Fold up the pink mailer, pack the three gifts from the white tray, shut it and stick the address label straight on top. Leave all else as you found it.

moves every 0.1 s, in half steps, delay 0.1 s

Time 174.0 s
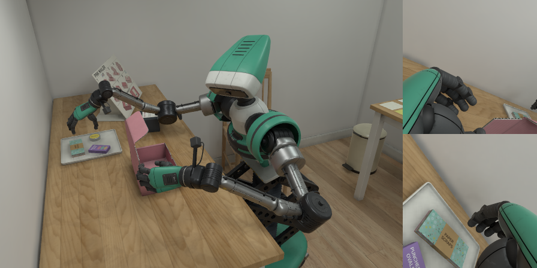C529 R366666565481594528410495456080t515499624i521594625m504594625r487595622l472596607e454666604 L459642453451526583586500551032t515477624i521430625m504430625r487430621l473427609e578672432

R431560510
R423570511
R440562510
R468550507
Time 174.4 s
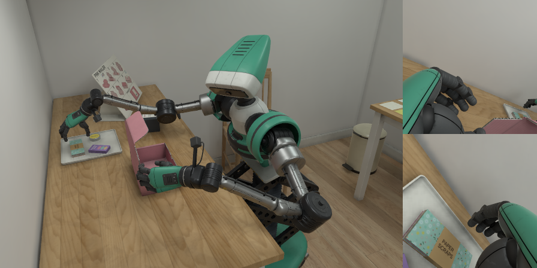C529 R353678566482594528410496456080t515499624i521594625m504594625r487595622l472596607e454662600 L459642453451526583586500551032t515477624i521430625m504430625r487430621l473427609e578672432

R491540505
R496538505
R497536503
R497538503
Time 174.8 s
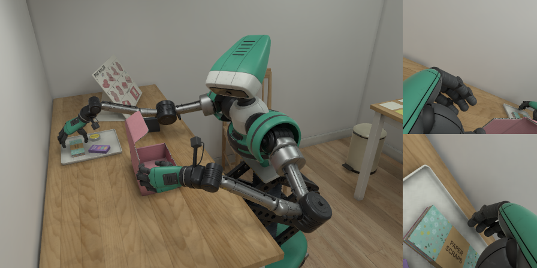C529 R350686567481594528410495456080t515499624i521594625m504594625r487595622l472596607e454663598 L459642453451526583586500551032t515477624i521430625m504430625r487430621l473427609e578672432

R499530502
hold
hold
hold
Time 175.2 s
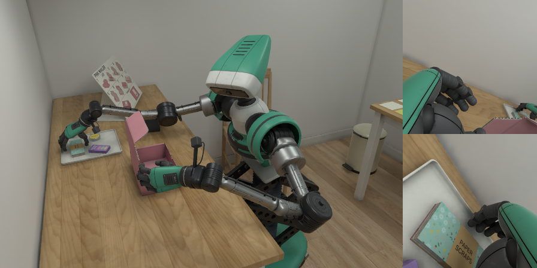C529 R350689567481594529410495456080t513500624i521594625m504594625r487595622l472596607e455666599 L459642453451526583586500551032t515477624i521430625m504430625r487430621l473427609e578672432

hold
R500508503t502506500i500493500m500494500r500496500l500496502
Rt502512500i500487500m500489500r500490500l500491503
Rt502513500i500487500m500488500r500489500l500490502
Rt502514500i500487500m500488500r500489500l500489501
